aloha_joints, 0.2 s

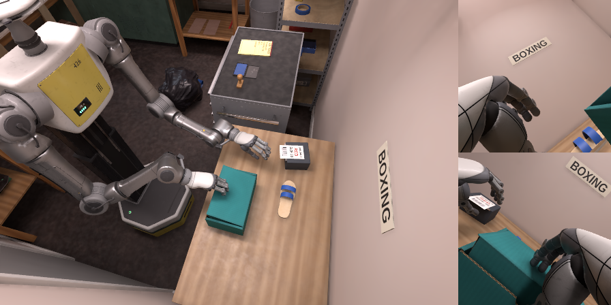R joints 17 12 -34 103 -9 -60 35, 649 -82 145, 31 7 -95, 93 19 32, 59, tips 13 15 134, 25 90 135, 6 90 135, -11 84 131. L joints 20 -1 -9 72 -1 -2 4, 785 130 132, 75 -19 -63, -61 15 -78, 55, tips 13 -15 134, 25 -86 136, 7 -87 136, -11 -87 132. Torso joints 927. Base. Camera 882 -419 1083, -22 47 -85, 94 33 -6
[0.344, -0.014, -0.156, 1.252, -0.022, -0.038, 0.078, 0.53, 0.013, -0.015, 0.134, 0.025, -0.086, 0.136, 0.007, -0.087, 0.136, -0.011, -0.087, 0.132, 0.289, 0.218, -0.602, 1.800, -0.163, -1.054, 0.614, 0.57, 0.013, 0.015, 0.134, 0.025, 0.090, 0.135, 0.006, 0.090, 0.135, -0.011, 0.084, 0.131, 0.927, 0.000, 0.000, 0.000]

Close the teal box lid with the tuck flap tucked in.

[0.446, -0.080, 0.037, 1.087, -0.019, -0.011, 0.046, 0.51, 0.013, -0.016, 0.134, 0.025, -0.085, 0.136, 0.007, -0.085, 0.136, -0.011, -0.085, 0.132, 0.283, 0.224, -0.627, 1.766, -0.177, -1.046, 0.657, 0.55, 0.013, 0.015, 0.134, 0.025, 0.089, 0.135, 0.006, 0.086, 0.134, -0.011, 0.083, 0.131, 0.927, 0.000, 0.000, 0.000]
